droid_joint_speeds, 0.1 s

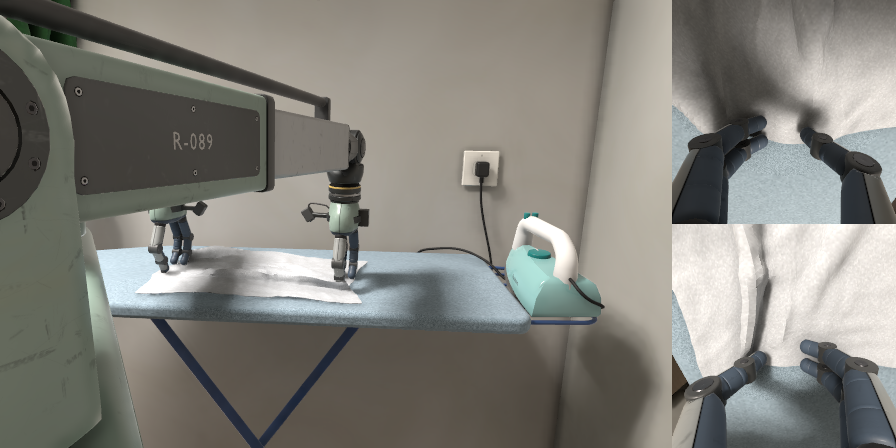R joints -42 87 272 1 -85 -5, 565 302 897, 2 3 -100, 68 73 3, 36, tips 0 -28 145, 12 25 147, -12 25 147. L joints 57 85 35 0 -85 -10, 296 553 897, 0 0 -100, -68 -74 0, 36, tips 0 27 145, 12 -27 147, -12 -25 146. Torso joints 669. Camera 134 -395 1182, 50 84 -22, 86 -51 1

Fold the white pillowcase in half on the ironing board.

[0.00, 0.00, -0.005, 0.00, 0.00, 0.00, 0.68, 0.000, 0.000, 0.000, 0.000, 0.000, 0.000, 0.000, 0.000, 0.000, 0.02, 0.00, -0.002, 0.02, 0.03, -0.04, 0.72, 0.000, 0.000, 0.000, 0.000, 0.000, 0.000, 0.000, 0.000, 0.000, 0.000]
